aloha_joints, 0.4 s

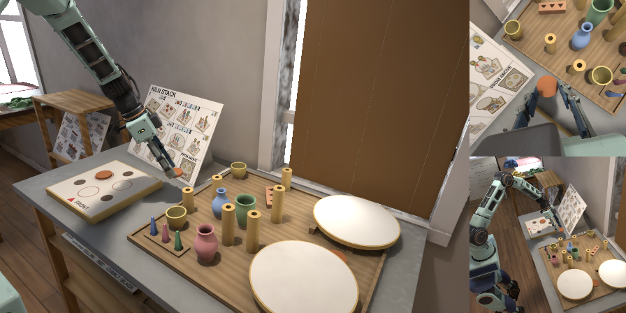R joints -39 52 -9 88 -29 37 97, 587 219 115, 32 -28 -91, -65 -76 1, 49. Torso joints 427. Base. Camera 55 -403 539, 73 52 -44, 59 -81 2
[-0.675, 0.915, -0.159, 1.538, -0.507, 0.640, 1.686, 0.36, 0.427, 0.000, 0.000, 0.000]

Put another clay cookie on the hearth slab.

[-0.831, 0.958, -0.148, 1.505, -0.516, 0.659, 1.749, 0.30, 0.427, 0.000, 0.000, 0.000]
